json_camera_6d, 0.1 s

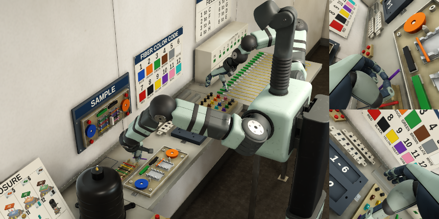R 240 -103 2117, 2 86 51, -85 -26 46, 81, tips 13 -10 103, 18 89 104, 3 90 105, -11 90 102. L -106 205 1901, 3 83 55, -14 55 -82, 0, tips 14 -32 90, 16 -45 91, 5 -37 56, -8 -34 51. Base. Camera 1194, -2 -85 -52
{"right": {"position": [0.240, -0.103, 2.117], "rotation": [-0.523, 0.447, -0.725, -0.852, -0.256, 0.457], "gripper": 0.081, "thumb": [0.013, -0.010, 0.103], "index": [0.018, 0.089, 0.104], "middle": [0.003, 0.090, 0.105], "ring": [-0.011, 0.090, 0.102]}, "left": {"position": [-0.106, 0.205, 1.901], "rotation": [0.990, 0.056, -0.131, -0.140, 0.547, -0.825], "gripper": 0.000, "thumb": [0.014, -0.032, 0.090], "index": [0.016, -0.045, 0.091], "middle": [0.005, -0.037, 0.056], "ring": [-0.008, -0.034, 0.051]}, "base": [0.000, 0.000, 0.000]}

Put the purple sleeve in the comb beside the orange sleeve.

{"right": {"position": [0.240, -0.103, 2.117], "rotation": [-0.523, 0.447, -0.725, -0.852, -0.255, 0.457], "gripper": 0.081, "thumb": [0.013, -0.010, 0.103], "index": [0.018, 0.089, 0.104], "middle": [0.003, 0.090, 0.105], "ring": [-0.011, 0.090, 0.102]}, "left": {"position": [-0.084, 0.205, 1.898], "rotation": [0.987, -0.101, 0.126, 0.160, 0.540, -0.826], "gripper": 0.000, "thumb": [0.015, -0.036, 0.088], "index": [0.017, -0.042, 0.090], "middle": [0.005, -0.037, 0.055], "ring": [-0.008, -0.034, 0.050]}, "base": [0.000, 0.000, 0.000]}
